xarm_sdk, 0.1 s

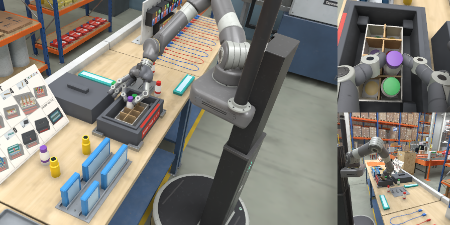R 422 215 120, -15 75 -65, 97 23 4, 20, tips 0 -23 175, 30 95 176, 0 20 178, -30 95 176. Base. Camera -308 1117 965, 39 -69 -61, -81 -57 12
arm.set_servo_cartesian([422.2, 214.7, 120.0, 176.7, -49.6, 105.6])
arm.set_gripper_position(111)
arm.move_thumb(0.0, -23.0, 175.1)
arm.move_index(30.3, 94.7, 176.1)
arm.move_middle(0.0, 20.2, 177.6)
arm.move_ring(-30.3, 94.9, 176.1)
base.move(0.0, 0.0, 0.0)

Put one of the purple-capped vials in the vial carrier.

arm.set_servo_cartesian([422.1, 214.8, 114.9, 176.6, -49.5, 105.6])
arm.set_gripper_position(27)
arm.move_thumb(0.0, -15.3, 172.6)
arm.move_middle(0.0, 8.0, 173.4)
arm.move_ring(-30.3, 95.0, 176.0)
